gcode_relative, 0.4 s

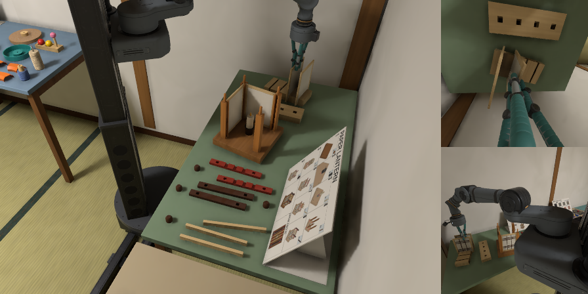R 722 32 177, 0 1 -100, -98 -20 0, 11. Base. Camera 46 -1245 999, 18 70 -69, 97 -24 0

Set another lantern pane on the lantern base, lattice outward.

G91 G1 X-0.3 Y0.4 Z16.7 A0.0 B0.0 C0.0 S0.2
